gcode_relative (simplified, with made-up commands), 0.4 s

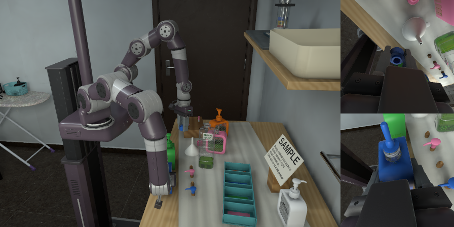R 331 -198 75, -10 87 -49, 99 12 0, 58. L 364 134 137, -2 -11 -99, 71 -70 6, 31. Base. Camera 518 -1069 742, -16 90 -40, 99 17 -3

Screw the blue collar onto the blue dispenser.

T1 G91 G1 X0.0 Y0.0 Z0.0 A0.0 B0.0 C0.0 S48.0
T2 G91 G1 X-5.3 Y-81.1 Z44.0 A-5.5 B-0.7 C-18.1 S0.0
